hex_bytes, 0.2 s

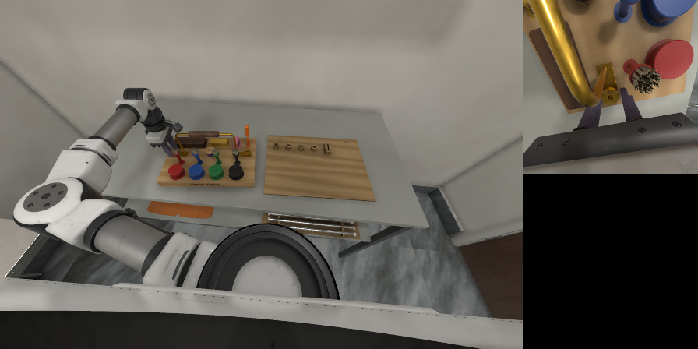R -364 533 480, 1 100 0, 0 0 -100, 34. Base. Head 4 56. Camera 599, 0 83 56, 100 0 0

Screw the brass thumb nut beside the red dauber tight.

8008008008077FA318B02800800800800800
